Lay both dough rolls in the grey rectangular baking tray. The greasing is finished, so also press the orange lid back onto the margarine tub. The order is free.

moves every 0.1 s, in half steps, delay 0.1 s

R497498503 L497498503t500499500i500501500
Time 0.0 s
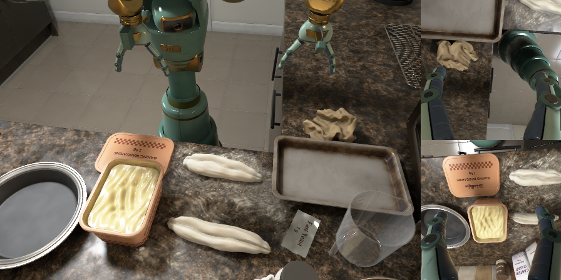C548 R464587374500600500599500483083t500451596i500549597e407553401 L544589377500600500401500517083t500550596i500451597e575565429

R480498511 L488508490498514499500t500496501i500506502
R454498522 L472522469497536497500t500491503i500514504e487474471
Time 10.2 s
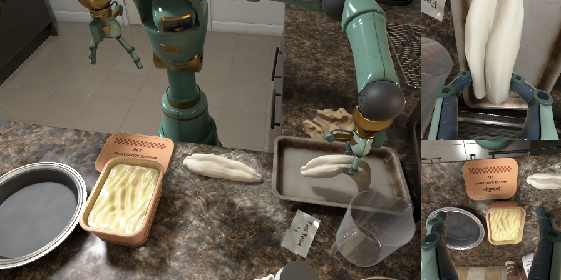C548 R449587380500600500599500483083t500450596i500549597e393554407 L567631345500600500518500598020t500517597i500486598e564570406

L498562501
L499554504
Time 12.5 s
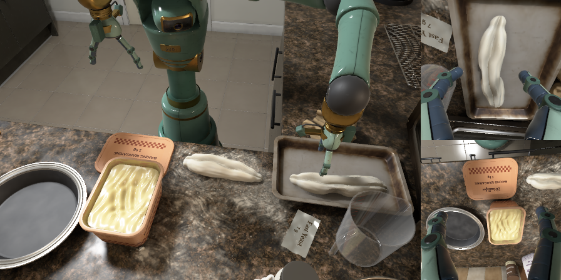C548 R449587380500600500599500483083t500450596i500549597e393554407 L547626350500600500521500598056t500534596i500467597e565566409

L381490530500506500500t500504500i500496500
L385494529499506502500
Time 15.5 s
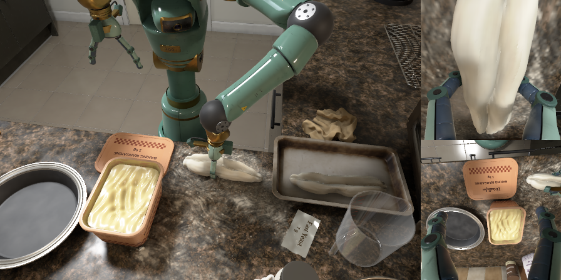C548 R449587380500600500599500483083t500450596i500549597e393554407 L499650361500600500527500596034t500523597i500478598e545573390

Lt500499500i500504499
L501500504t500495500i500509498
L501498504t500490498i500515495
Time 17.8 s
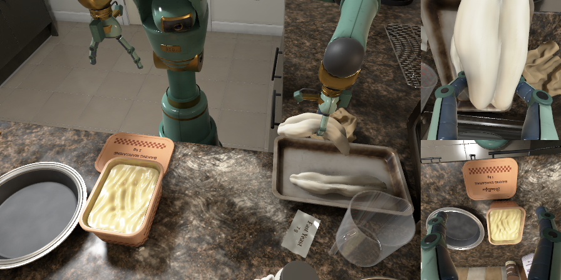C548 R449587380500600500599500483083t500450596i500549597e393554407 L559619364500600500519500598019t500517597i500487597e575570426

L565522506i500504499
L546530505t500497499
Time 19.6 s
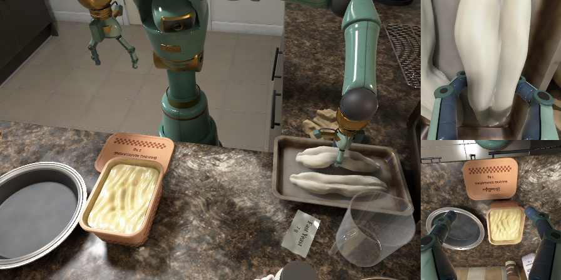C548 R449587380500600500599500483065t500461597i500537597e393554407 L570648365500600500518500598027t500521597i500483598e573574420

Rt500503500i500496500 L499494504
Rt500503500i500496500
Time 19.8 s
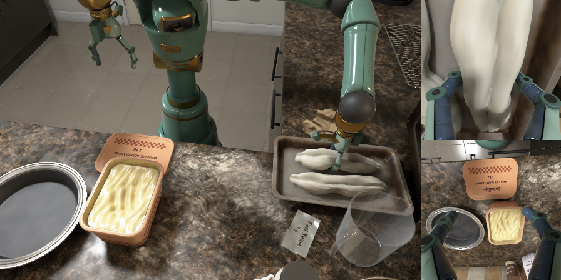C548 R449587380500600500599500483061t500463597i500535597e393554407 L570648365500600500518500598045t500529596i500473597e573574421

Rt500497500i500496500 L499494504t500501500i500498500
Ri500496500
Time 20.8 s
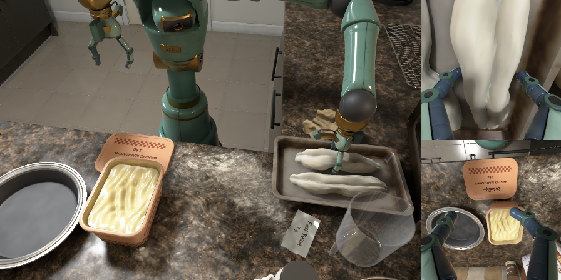C548 R449587380500600500599500483051t500461597i500522597e392555407 L570647365500600500518500598051t500531596i500469597e573574421

R448562464500500485500i500495500 L497438503t500492500i500507500
R439574457499500483500i500494500 L495416503t500488500i500512500
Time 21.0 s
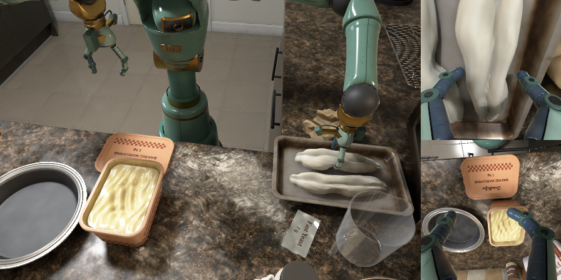C548 R444594376506600500598494483048t500460597i500519597e388560409 L570640365500600500518500598049t500530596i500470597e574573424

R439576457499500481500i500494500 L486408504500502500500t500488500i500512500
R442574456501500482500i500494500e474544517 L464422510500512500500t500499500i500503500
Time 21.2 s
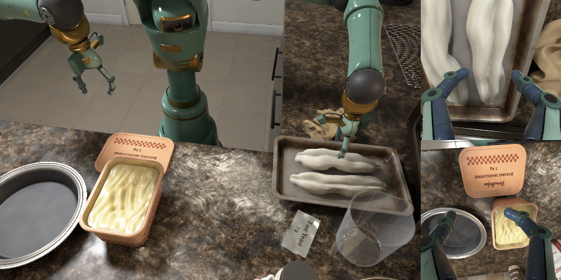C548 R437603371513599500598487483045t500460597i500516597e384567412 L569630365500600500518500598032t500521596i500478597e575572427

R442574456501500484500i500494500 L435446516499524498500t500494499i500510498
R446574457499500483500i500494500 L403470524497536497500t500497500i500504500
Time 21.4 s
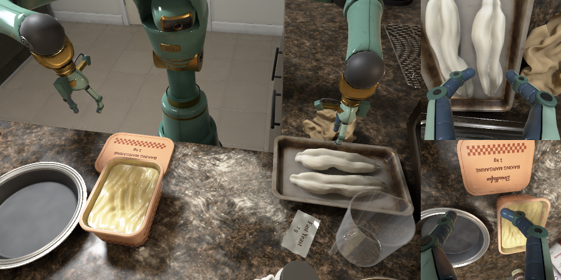C548 R431611366519598501597481483042t500460597i500513597e381571413 L562624367501600499527501596030t500521596i500480597e576571429

R455572462498500485500i500494500 L383486529495542496500t500495499i500507498
R472570467i500494500 L375494530497544497500t500501501i500499501
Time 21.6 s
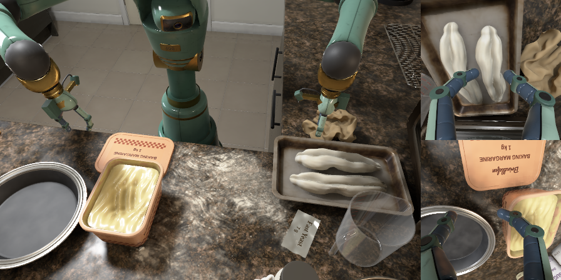C548 R426619361525597500595475483038t500460597i500510597e381576414 L550623370502600497542502591021t500517596i500484596e575571428

R487560473501500498500i500494500 L374496532497546497500t500496499i500506498
R496534486i500494500 L375496530496546499500t500500501i500499501
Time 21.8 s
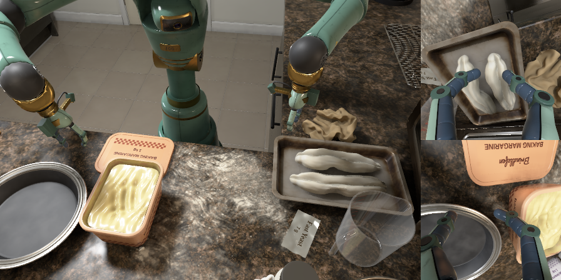C548 R425626358526597501595474483035t500460597i500506597e383580413 L536622373503600495558502582021t500517596i500485596e574570424

Rt500509500i500495498 L375496530496544499500
Rt500515499i500489494 L374494532497544497500i500497501e455476420
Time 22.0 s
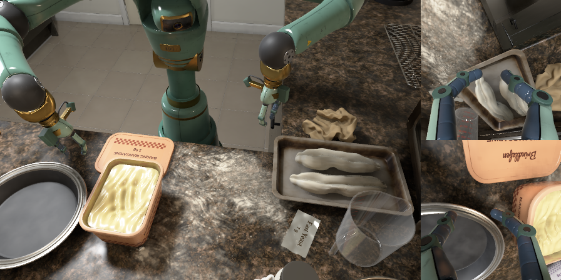C548 R425628357526597501595474483030t500462597i500503597e383580413 L522622376502600493571503571019t500516596i500486596e571569417

Rt500509500i500498500e501498498 L374494532497546497500
Rt500505499 L375494530497546497500
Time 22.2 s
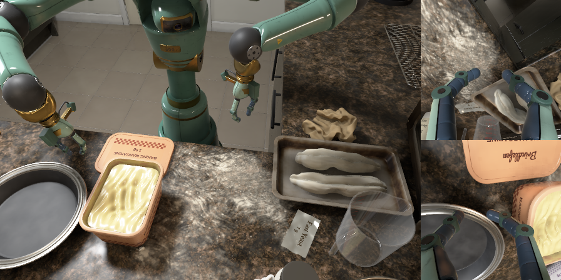C548 R424628357526597501595474483015t500472596i500498594e383580413 L508621379502600492582503557021t500516597i500484597e564565407

R499498502t500505500 L375496530496546499500
L375496530496546499500
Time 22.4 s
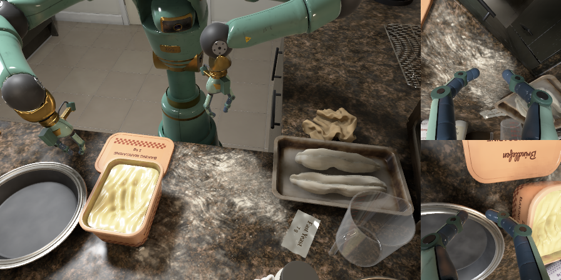C548 R424628357526597501595474483017t500473596i500501597e383580412 L494621382502599490591503542022t500517597i500484597e554563397

Rt500505500 L375496530494544498500
Rt500505500 L375496530494544498500
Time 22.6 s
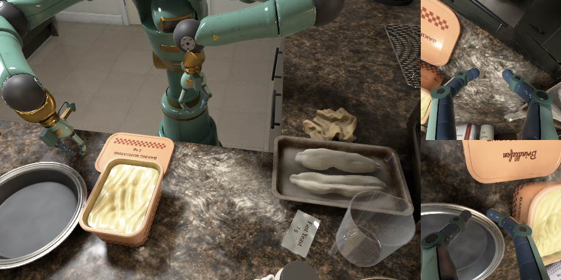C548 R424628357526597501595474483013t500477596i500501597e383580413 L480621386501599488597502526022t500517597i500484597e541562388

Rt500505500 L376496533497546497500e370492454
Rt500505500 L378496531497546497500e369490470
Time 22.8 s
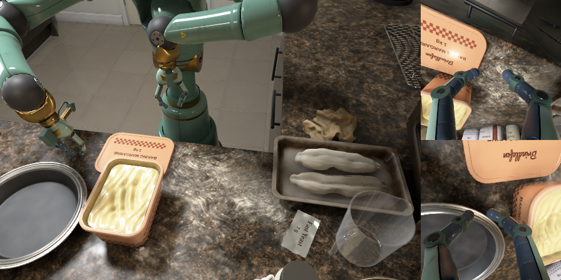C548 R424628357526597501595474483010t500480596i500501597e383580413 L467621389500599486600501508022t500517597i500484597e526561383

Rt500505500 L381500530496542499500
Rt500505500 L392510527496532499500
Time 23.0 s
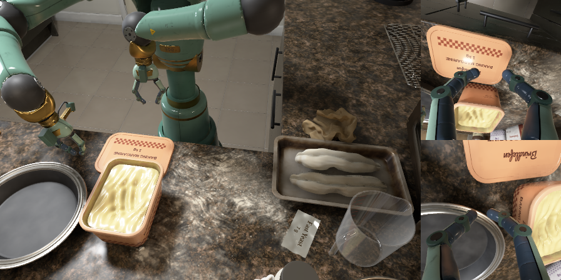C548 R424628357526597501595474483008t500483596i500501597e383580413 L453621392498599485600501492022t500517597i500484597e512561381

Rt500505500 L403520524498520499500
Rt500505500 L417532522498510499500
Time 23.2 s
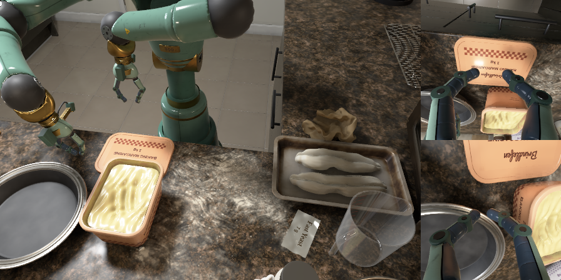C548 R424628357526597501595474483004t500486596i500501597e383580413 L442623395498599485599500484022t500517597i500484597e500563382

Rt500505500 L434536520
Rt500505500 L463522512
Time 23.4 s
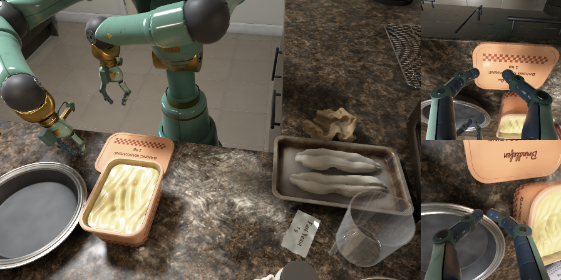C548 R424628357526597501595474483001t500489596i500501597e383580413 L434627397498599484598499482022t500517597i500484597e492567383

Rt500505500
Rt500505500
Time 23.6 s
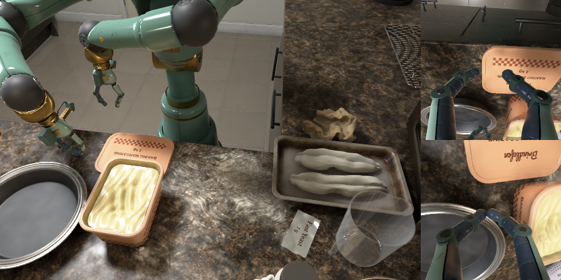C548 R424628357526596501595474483000t500491596i500501597e383580413 L432628397498599484598499482022t500517597i500484597e490568384

Rt500505500
Rt500505500
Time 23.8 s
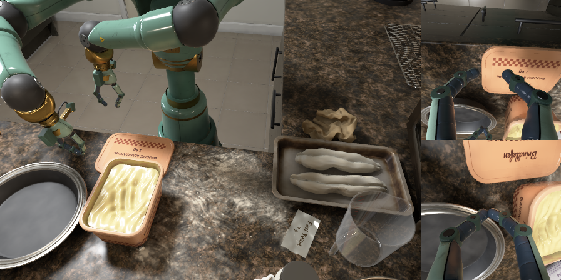C548 R424628357526597501595474483000t500493597i500502598e383580413 L433628397498599484598500482022t500517597i500484597e490568384

Rt500503498i500494497
R503498503t500505498i500492496 L506498502
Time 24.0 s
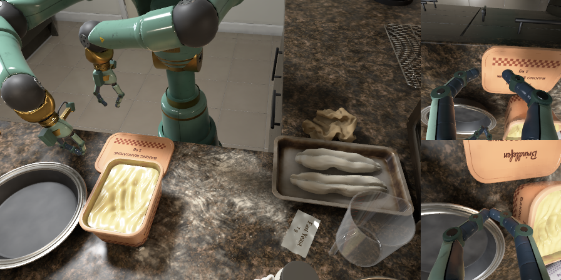C548 R424628357526597501595474483000t500495597i500503598e383580413 L432628397498599484598500482022t500517597i500484597e490567384

R505496504
Rt500505498 L506500502
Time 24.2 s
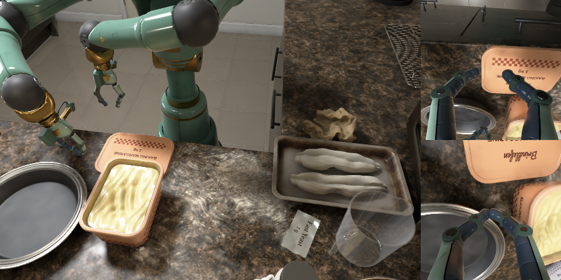C548 R424628357526597501595474483000t500495597i500502597e383580413 L433628397498599484598500482022t500517597i500484597e491567384

L504500501
hold
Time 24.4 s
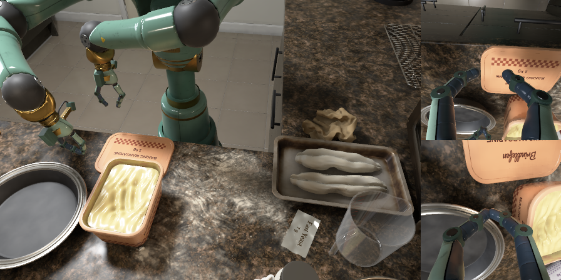C548 R424628357526597501595474483000t500495597i500502597e383580413 L433628397498599484598500482022t500517597i500484597e491568384

hold
R510526501t500504498 L510526501
R519556499 L519554499
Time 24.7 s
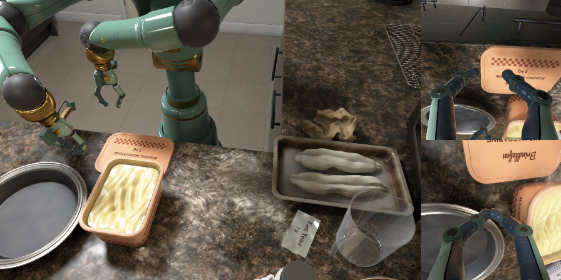C548 R425628357526596500595474483000t500495597i500502597e384581412 L433629397498599484598500482022t500517597i500484597e491569383

R523566498 L523564498e507532498
R523562498t500504498 L523562498
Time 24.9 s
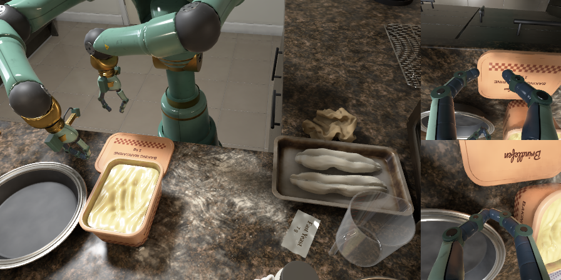C548 R427636357526597501595474483000t500495597i500502597e386585411 L435636396498599484598499482022t500517597i500484597e492572383

R517552499 L519554499
R515542500t500503498i500494497 L515542500
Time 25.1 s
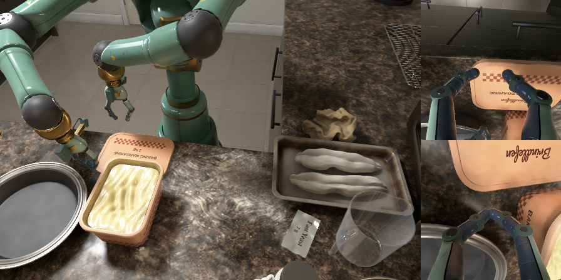C548 R429642356526596501595474483000t500495596i500502597e388588410 L438643396498599484598500482022t500517597i500484597e493576383

R512532501 L513534500
R510526503 L511526499
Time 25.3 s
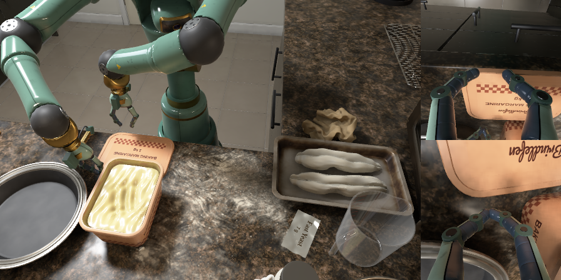C548 R430647356526597501595474483000t500494596i500502597e390590410 L439647396498599484598500482022t500517597i500484597e494579383

R508514507i500494497 L506514495
R505502512 L502504492
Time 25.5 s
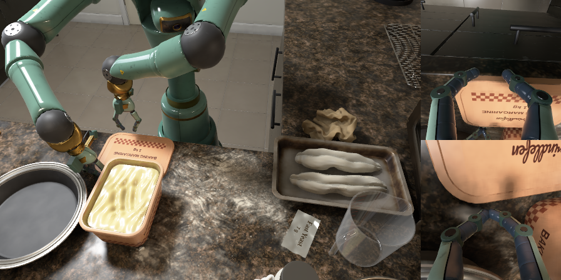C548 R431650356526597501595474483000t500494596i500502597e390591410 L440650395498599484598500482022t500517597i500484597e494580383

R502498513 L500498492
R503498511 L500498494
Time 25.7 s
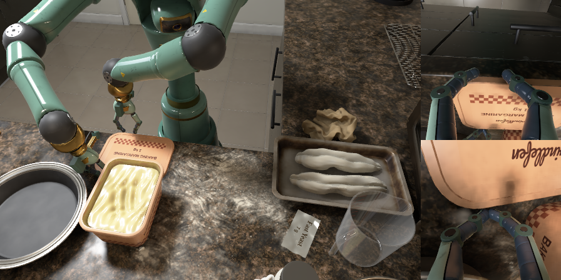C548 R431650357526597501595474483000t500494596i500502597e390591410 L440650394498599484598500482022t500517597i500484597e494580383

R504498509 L501498496
Rt500507496i500489493 L501498496
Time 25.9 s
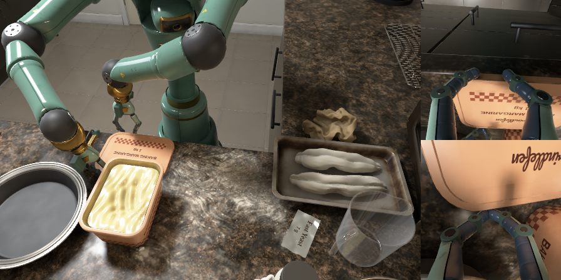C548 R431649358526597500595474483000t500494596i500501597e389591411 L439650394498599484598500482022t500517597i500484597e494580383

R504500507t500511494i500485490
Ri500485490 Lt500499499
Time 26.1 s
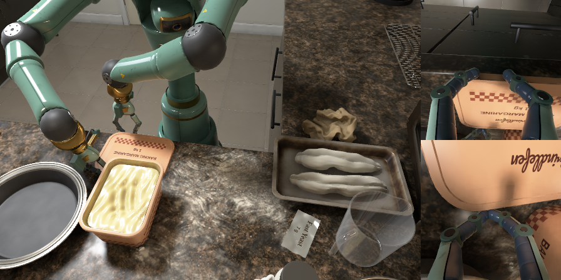C548 R431649358526597500595474483000t500494596i500501596e389591411 L439650394498599485598500483022t500517597i500484597e494580383

hold
hold
R503490511t500512495i500485491 L500488500t500498500
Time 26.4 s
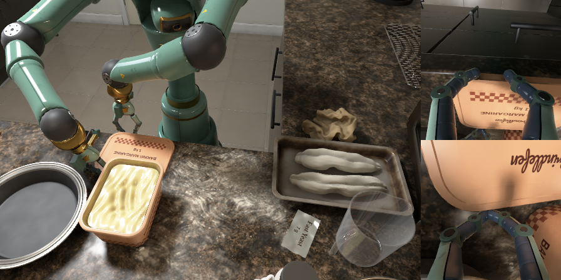C548 R431649358526597500595474483000t500494596i500500596e389591411 L439650394498599485598500483023t500518596i500484596e494580383

R501478519 L500476506500502500500
R499464531500504500500e476476510 L499462516499504502500i500501500
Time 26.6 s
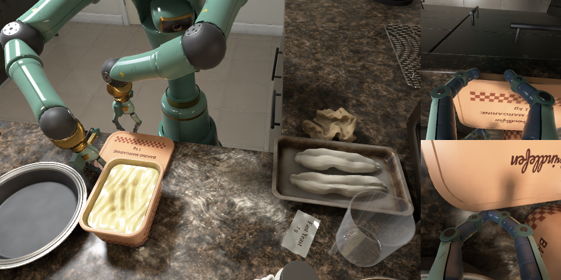C548 R431647359526597500595474483000t500494596i500501596e388590412 L439648395498599485598499482023t500518597i500484596e494579383

R497452539500508500500 L501452525498508501500t500494498i500508498
R494446542502512499500 L505444526498512499500t500489496i500514495
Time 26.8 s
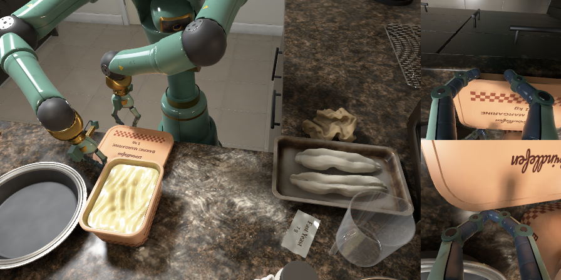C548 R430642362526597498595474480000t500495596i500501596e384586414 L439643398497599485598500480022t500518597i500485596e494576383

R493440540502516499500 L508438521498518499500t500490497i500511496
R492432535502524501500 L518430511498526501500t500493498i500507498
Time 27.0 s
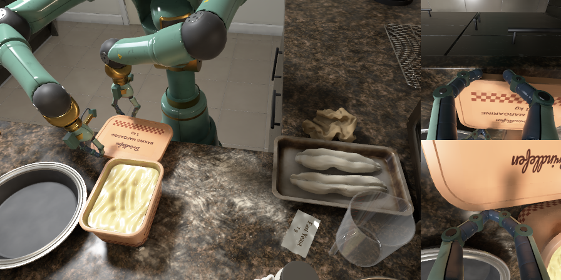C548 R429636366526596497593474474000t500495596i500501596e380583417 L440637401496599485596500474012t500513595i500491595e495572382

R491428531502532501500i500484490e484482512 L524426503499532502500t500498500i500501500e535444495
R492440521502534499500e480472517 L526438491500536500500t500499500i500499500
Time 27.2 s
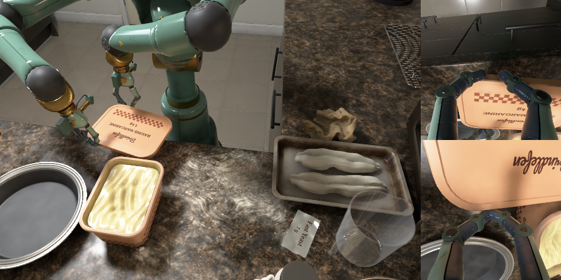C548 R427628368525597494589474463000t500495596i500501596e377581419 L443629402494599486593500462012t500513595i500490595e499566382

R492456512501536498500 L527454479498536499500t500500501i500498501
R497472503501536498500 L528470467498536501500t500501501i500497501
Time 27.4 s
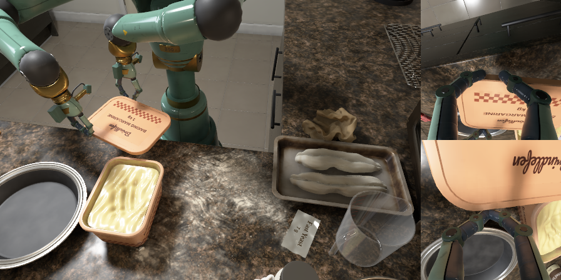C548 R426623369525596491583474451000t500495596i500501596e375577421 L446624400493599487587500450012t500513595i500490595e503562382

R502484494502534499500 L529484458498536501500i500497501
R503492490502534501500 L529492452499536502500t500501500i500497501
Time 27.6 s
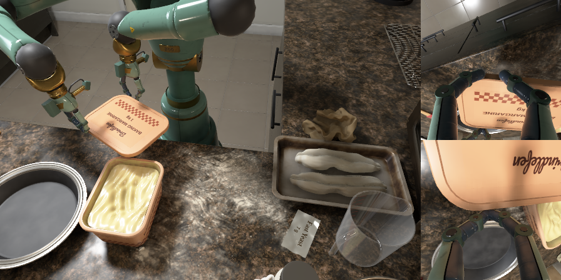C548 R425622368524596488576474441000t500495596i500501596e375577421 L449623396491599488579500439015t500515596i500489596e509561382

R505498489500536500500 L528496448499536502500
R507498490501536498500 L528496448498538501500i500498501
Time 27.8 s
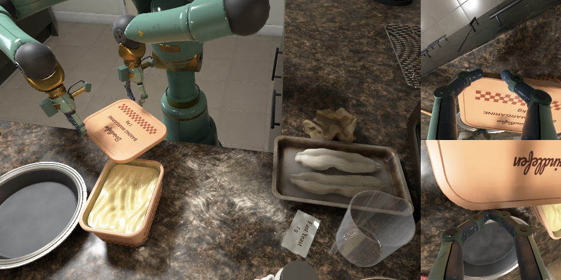C548 R425622366521596484567474431000t500495596i500501596e375577421 L452622390489599490571500429018t500516596i500487596e515561382

R509498490501534498500 L526496445498538499500t500499500
R512498489500534500500 L526498445498538499500t500499500
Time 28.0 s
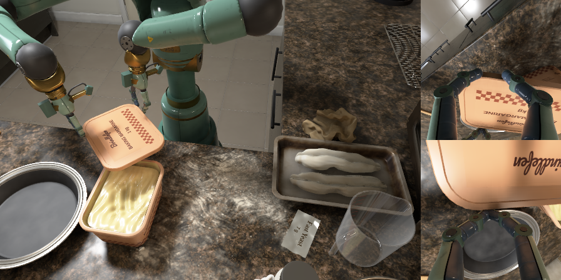C548 R425621364519596482557474422000t500495596i500501596e376577420 L455622384488599491560500420019t500516596i500487597e520561382

R514500487500536500500 L524498445499538502500i500499500
R514500487501536498500 L523496442499538502500
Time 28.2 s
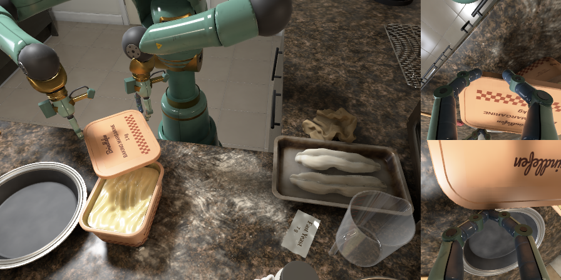C548 R425621362516596479546474415000t500495596i500501596e377577419 L458622378487599493549500413020t500517596i500486597e524562383

R517498486501534498500 L524496440499538502500
R518498487501534498500e521494477 L522498440499538502500
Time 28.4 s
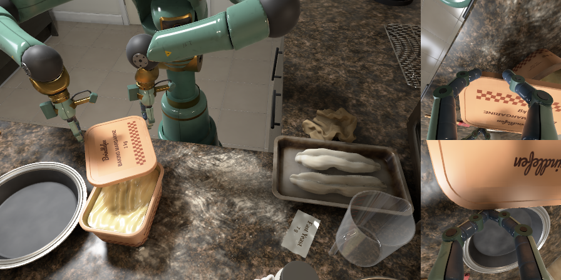C548 R426622360514596477535474410000t500495596i500501596e378577417 L461622372486599495536500407020t500517596i500486597e527563383

R521498485500536500500 L519498441498538501500
R523498486500536500500 L517496440498538501500
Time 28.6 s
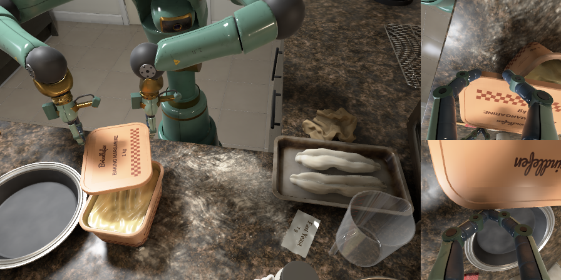C548 R428622358510597476522474406000t500495596i500501596e380576415 L464622365486599497523500403020t500517596i500486597e529564384

R523498484501534498500 L516496438499538502500
R524496482499534498500 L514496437499538502500i500499500e483512495
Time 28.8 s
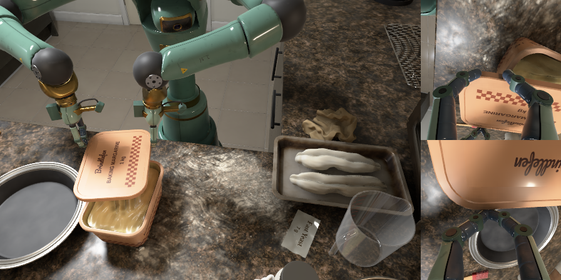C548 R429622356507597475509475404000t500495596i500501596e383576413 L466622358485599499510500401020t500517596i500486597e529566383

R526498481498536499500 L513498439499538502500e479510494
R526500481500534500500 L510500443499534502500e471512492
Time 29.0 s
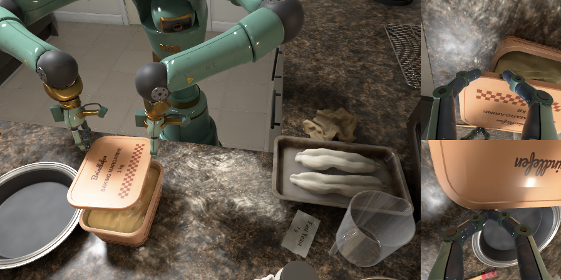C548 R431622354504596474496474404000t500495596i500501596e385576410 L468622351485599501497500400020t500517596i500485597e528567383

R525502480501528498500 L507504448499530502500
R519510478498516499500 L503510461499520502500
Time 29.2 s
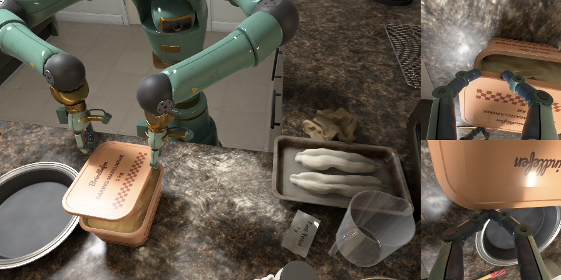C548 R433622351501597474485475404000t500495596i500501596e389577408 L469623344485599502486500401021t500517596i500485597e525568382

R512516481 L498516477
R508510488 L496510491
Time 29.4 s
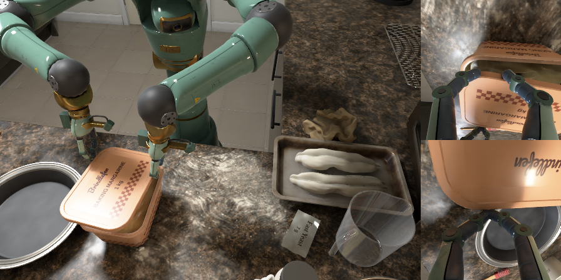C548 R434624349500596474483474405000t500495596i500501596e391578406 L470625341485599503483500401021t500517596i500485597e523570382

hold
hold
